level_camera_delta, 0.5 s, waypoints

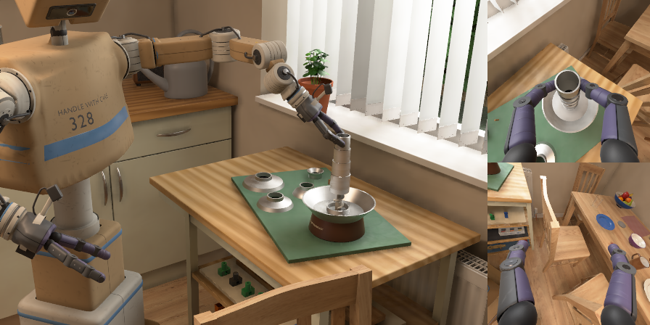R -243 515 846, 86 50 1, 17 -28 -94, 126, tips 0 -74 146, 0 74 147. L 266 490 1445, 72 66 -20, -26 0 -96, 31, tips 0 23 145, 0 -25 146. Base. Camera 776, 0 36 93, 100 -1 0

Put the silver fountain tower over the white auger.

R500500500500500500500 L500550501500500500485t500471486i500544476 B500500500
